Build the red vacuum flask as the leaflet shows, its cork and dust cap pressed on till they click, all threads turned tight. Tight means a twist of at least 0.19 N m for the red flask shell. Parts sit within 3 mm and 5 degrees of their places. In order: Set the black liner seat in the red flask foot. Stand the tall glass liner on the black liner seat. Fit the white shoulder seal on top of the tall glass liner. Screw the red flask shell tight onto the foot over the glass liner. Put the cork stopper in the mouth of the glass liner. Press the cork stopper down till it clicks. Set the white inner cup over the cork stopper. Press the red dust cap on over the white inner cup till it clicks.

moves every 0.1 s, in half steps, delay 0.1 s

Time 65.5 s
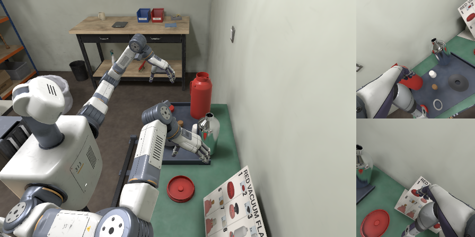C540 R506655371500600500600500495096t515488623i521606624m504606625r487607622l472604602e468624292 L474645491500600500400500505096t515512623i521394624m504394625r487393622l472396602e396656510

hold
R500496500 L500496500
R500486500e500486500 L500486500e500486500
R500470500e500470500 L500470500e500470500
R500454500e500456500 L500456500e500456500
R500444500e499450502 L498444499e504450500
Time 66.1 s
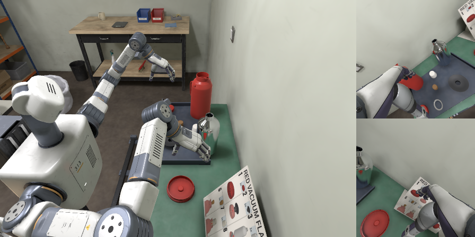C540 R506652371500600500600500495096t515488623i521606624m504606625r487607622l472604602e468621292 L474643491500600500400500505096t515512623i521394624m504394625r487393622l472396602e396654510

R500444500e499450502 L498444499e504450500
R500452500e500452500 L500450500e503452499
R500454500e500452500 L502452501e500452500
R500454500e500452500 L502454501e500452500
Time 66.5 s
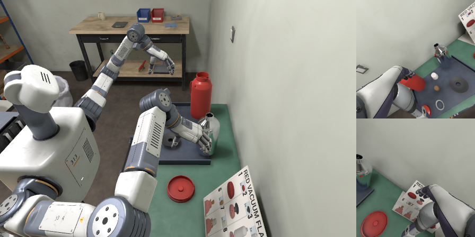C540 R506641371500600500600500495096t515488623i521606624m504606625r487607622l472604602e467611292 L474632491500600500400500505096t515512623i521394624m504394625r487393622l472396602e397644510

R500452500e500452500 L500454500e500454500
R500452500e500452500 L500454500e500454500
R500454500e500452500 L500454500e498452499
R500454500e500452500 L500454500e498452499
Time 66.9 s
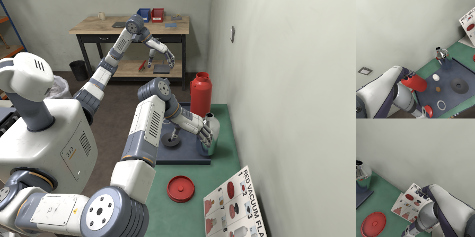C540 R506632371500600500600500495096t515488623i521606624m504606625r487607622l472604602e467602292 L474623491500600500400500505096t515512623i521394624m504394625r487393622l472396602e397635510

R500458500e500456500 L500456500e497454501
R500464500e501460498 L500464500e496460500
R500478500e501472498 L500478500e493472500
hold
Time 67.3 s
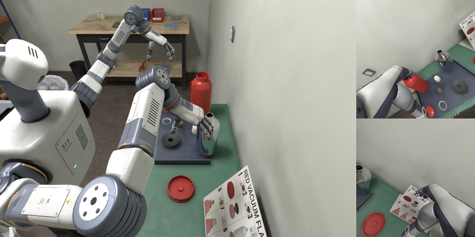C540 R506624371500600500600500495096t515488623i521606624m504606625r487607622l472604602e467593292 L474614491500600500400500505096t515512623i521394624m504394625r487393622l472396602e397626510

hold
R500498500
hold
hold
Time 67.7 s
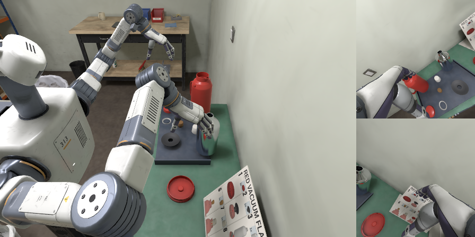C540 R506623371500600500600500495096t515488623i521606624m504606625r487607622l472604602e468591292 L474613491500600500400500505096t515512623i521394624m504394625r487393622l472396602e396624510

hold
B500491507
B500476518
B500462529
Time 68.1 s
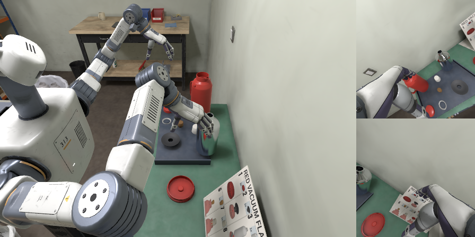C540 R506623372500600499600500496096t515488623i521606624m504606625r487607622l472604602e468591291 L472614491500600500400500504096t515512623i521394624m504394625r487393622l472396602e395624509

B499456533
B498462529
L500498497 B498476519
hold
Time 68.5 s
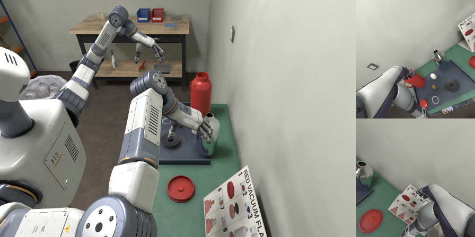C540 R504622363500600501600500505096t515488623i521606624m504606625r487607622l472604602e473591283 L460612479500600501400500495096t515512623i521394624m504394625r487393622l472396602e382624494

hold
hold
hold
hold
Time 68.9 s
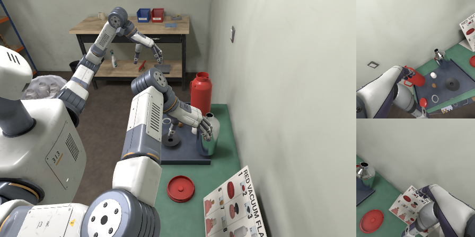C540 R505623367500600499600500506096t515488623i521606624m504606625r487607622l472604602e474591282 L460614482500600500400500495096t515512623i521394624m504394625r487393622l472396602e380624492

hold
hold
hold
hold
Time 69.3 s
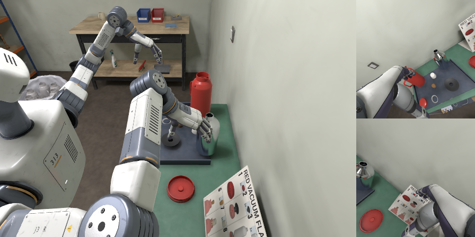C540 R504622365500600500600500505096t515488623i521606624m504606625r487607622l472604602e474591282 L459613481500600500400500495096t515512623i521394624m504394625r487393622l472396602e380624492

hold
L501500496
L504504495
L507508498499498502500
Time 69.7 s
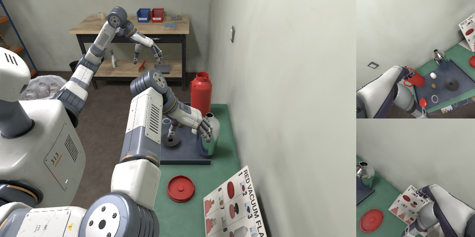C540 R504622365500600500600500506096t515488623i521606624m504606625r487607622l472604602e474591282 L459613481500600500400500495096t515512623i521394624m504394625r487393622l472396602e380624492

L508512499
Re500500500 L511512496497496500500e507508501
L513514493e511512499
L515516491500496500500e510510500
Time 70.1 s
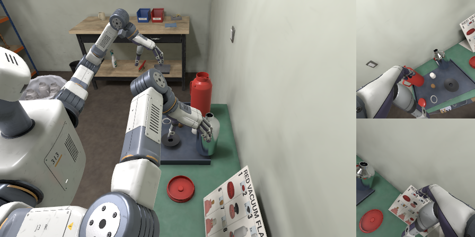C540 R504622365500600500600500506096t515488623i521606624m504606625r487607622l472604602e474591282 L461616480500600499400499493096t515512623i521394624m504394625r487393622l472396602e381625492

L516520490499496502500e508508499
L517522488499496502500e507506501
L520522488497496500500e508506499
L521524486497494500500e511506499
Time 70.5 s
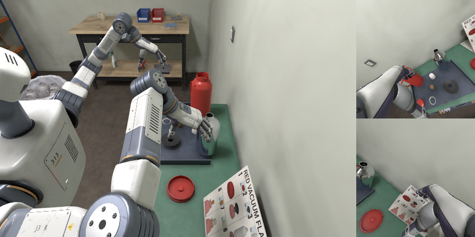C540 R504623365500600500600500506096t515488623i521606624m504606625r487607622l472604602e474591282 L464619478499600498400499490096t515512623i521394624m504394625r487393622l472396602e382626492

L524524483e513510500
L523524480499496502500e516506500
L525526479499496502500e517510501
L526522477500496500500e517508501
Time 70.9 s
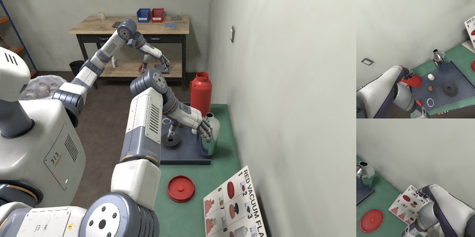C540 R504622365500600500600500506096t515488623i521606624m504606625r487607622l472604602e474591282 L469624474498600497401498487096t515512623i521394624m504394625r487393622l472396602e385628492

L524526476500496500500e518508499
L524522476e516502500
L523524475500496500500e516502500
L523524475e518502499
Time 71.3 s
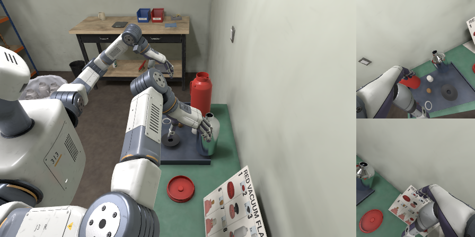C540 R504622365500600500600500506096t515488623i521606624m504606625r487607622l472604602e474591282 L474629470498600497401498485096t515512623i521394624m504394625r487393622l472396602e388629492

L523520475e518500499
L521520473501498498500e516500500
L520518475e516500500
L517516475501498498500e513498500
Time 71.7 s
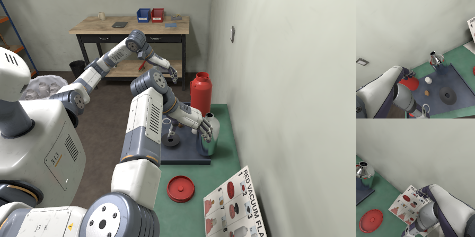C540 R504622365500600500600500506096t515488623i521606624m504606625r487607622l472604602e474591282 L478633465499600497401498483096t515512623i521394624m504394625r487393622l472396602e391629492

L516514477e513496500
L515514478501498498500e513500500
L512514482e511496499
L511512483503498500500e510494500
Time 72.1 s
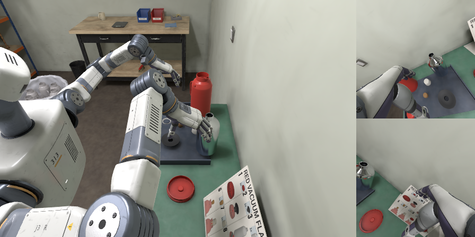C540 R504623365500600500600500506096t515488623i521606624m504606625r487607622l472604602e474591282 L481636460499600498402499482096t515512623i521394624m504394625r487393622l472396602e394628492

L510510485e510494500
L508508486e510500500
L506508489501500498500e506498499
L506506492e503494500
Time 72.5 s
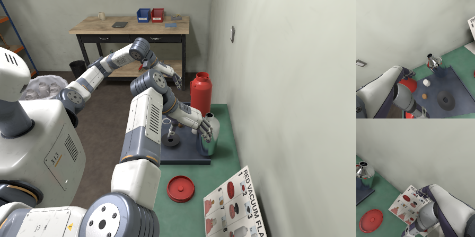C540 R504622365500600500600500506096t515488623i521606624m504606625r487607622l472604602e474591282 L483638458499600499402499481096t515512623i521394624m504394625r487393622l472396602e396627492

L504504495
L501502496
hold
hold
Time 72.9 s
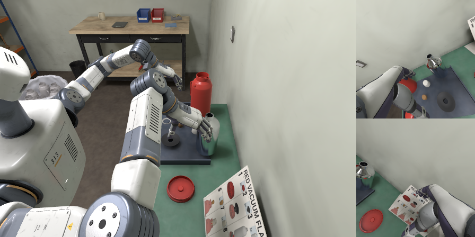C540 R504622365500600500600500506096t515488623i521606624m504606625r487607622l472604602e474591282 L483638457500600500402500481096t515512623i521394624m504394625r487393622l472396602e396627492

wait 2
Lr500503501
Li501500500m501500500r500525500l501510505
Li502500500m502500500r501555484l504540505
Li502500500r502558458l507562483
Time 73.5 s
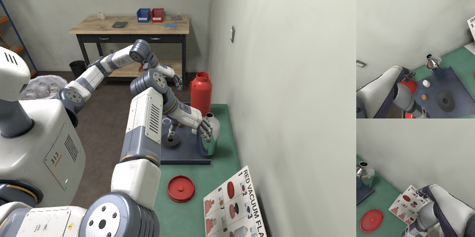C540 R504622365500600500600500506096t515488623i521606624m504606625r487607622l472604602e474591282 L483638457500600500402500481096t515512623i522395624m505394625r487411623l473403606e396627492

Lr502536448l506550456
Lr501511463l503522457
Ll500501478
Lr500499496l500499494
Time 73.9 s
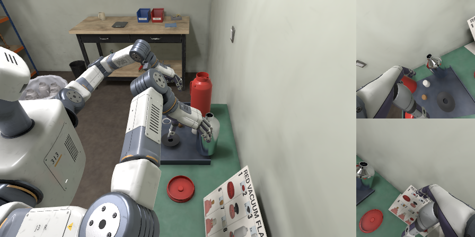C540 R504622365500600500600500506096t515488623i521606624m504606625r487607622l472604602e474591282 L483638457500600500402500481096t515512623i523394624m506394625r490460568l479462565e396627492

R498500493 L503504505t500494501i500509501m500507500l500499496
R485500468 L515524522500498500500t500488501i500515501m500512500
R471498441 L529548541500494500500t500487501i501513500m500512500
R458496415 L535572549501492498500t500487500i501511500m500512500
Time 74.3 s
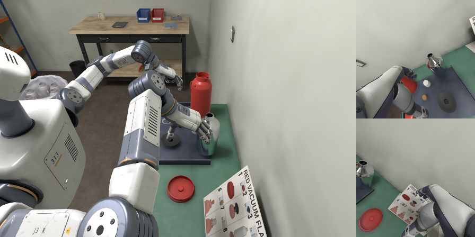C540 R503622362500600500600500505096t515488623i521606624m504606625r487607622l472604602e474591280 L485641459500600500402500480083t515503624i523407625m506403625r490459566l478461560e395626492

R452496403 L535590546502492497500t500494500i500505500m500511500
R450496396 L530604537502492494500t500494500i500504500m500505500
R450498396 L522610523503492493500t500498500i500501500m501500500
R450498399 L514612508503492493500t500490500i500505500m500503500r500500499l501500499
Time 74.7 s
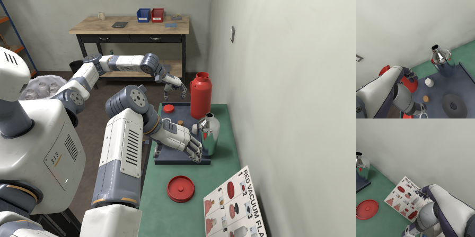C540 R494622343501600500600499505096t515488623i521606624m504606625r487607622l472604602e469593263 L492659468502600501403502475064t515493624i524415625m506414625r490459566l478461560e391622492

R450498399 L507616495505492491500t500499500i500501500m500501500r501500500
R450496399 L498614480504492488500t500489499i499506500m500507499r500500499l501500499
R452496403 L489612468504492488500t500502500i500499500m500501500r500501500l500501500
R461496418 L483610458504492485500i500498500m500499500
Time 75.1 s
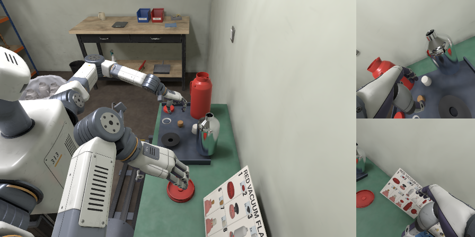C540 R484621323501600500600499506096t515488623i521606624m504606625r487607622l472604602e459596244 L493681466508600504405509470052t515485624i523419625m506418625r490459565l479461559e390624492

R471498441 L481608457504492485500r500500501
R485500468 L484610469505492484500l500499500
L493608484505492484500e506570489
L503592500505494484500e503566487
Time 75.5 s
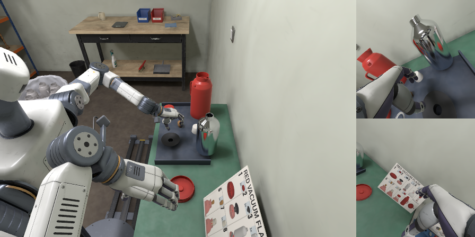C540 R479621313500600500600500506096t515488623i521606624m504606625r487607622l472604602e449600233 L490703459517598507408519465059t515490624i524416625m506416625r490460566l478461559e391634491

L511568506504496488500e502554488
R500500500 L508536506
L503514502
L499500502501500498500
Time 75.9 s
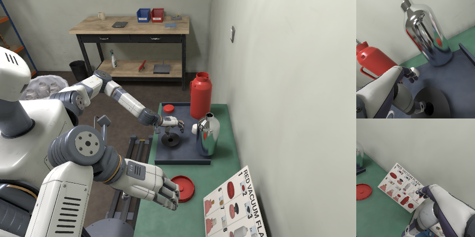C540 R479621313500600500600500506096t515488623i521606624m504606625r487607622l472604602e449600233 L491714460524597510410526464060t515490624i524416625m506416625r490460566l478461559e392645489

hold
L500500500
Lt500499500i500501500m500501500
L500512500t500495500i500505500m500505500
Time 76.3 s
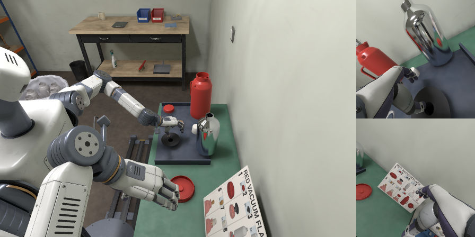C540 R479621313500600500600500506096t515488623i521606624m504606625r487607622l472604602e449600232 L491714460524596510411526464060t515490624i524416625m506416625r490460566l478461559e392645489

L500532497
L498544496t500495500i500505500m500505500
L500542497t500496500i500505500m500505500
L500528500t500496500i500505500m500505500
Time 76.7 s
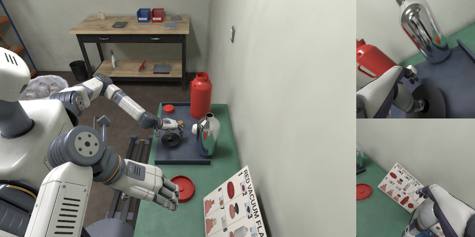C540 R479621313500600500600500506096t515488623i521606624m504606625r487607622l472604602e449600232 L491720459524597510411526464049t515485624i524422625m506421625r490460566l478461559e392649488

Lt500496500i500505500m500505500
Lt500496500i500505500m500505500
L500500500t500496500i500505500m500505500
Lt500501500i500501500m500505500
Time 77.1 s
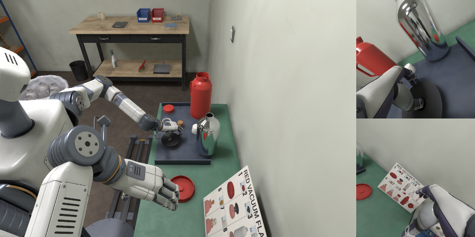C540 R479621313500600500600500506096t515488623i521606624m504606625r487607622l472604602e449600233 L491723459524597510411526464039t515481625i524427626m506428625r490460566l478461559e392651487

Lt500498500i500501500m500501500
Lt500492499i500503499m500501499r500500498l501500499
Lt501487498i499505499m500503499r500500497l501500497
L500498500t501487498i499506499r500500497
L500494500i499507499m500506499r500500497l501500497
L500488500m500506498r500500497
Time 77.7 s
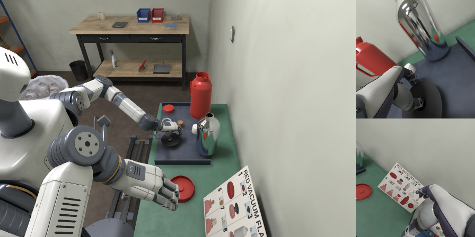C540 R479621313500600500600500506096t515488623i521606624m504606625r487607622l472604602e449600233 L491723459524597510410526464036t515479624i524428625m506428625r490460564l479461557e392651487

L500484500m500506498r500500497l500500498
L500486500r500500497l500500498
hold
Lr500499497l500499498
